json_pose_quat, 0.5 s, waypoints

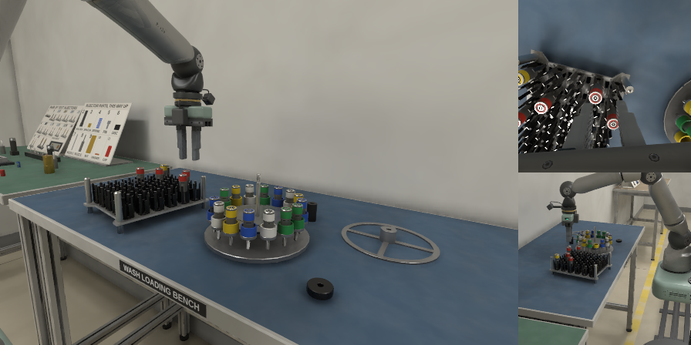R 538 225 139, 0 0 -100, 22 -98 0, 27. Camera 63 -293 243, 82 53 -21, 55 -84 3
{"arm": {"position": [0.538, 0.225, 0.139], "rotation": [0.001, 0.994, 0.112, 0.000], "gripper": 0.027}}

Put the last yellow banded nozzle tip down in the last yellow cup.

{"arm": {"position": [0.551, 0.344, 0.124], "rotation": [0.000, 0.988, 0.155, 0.002]}}
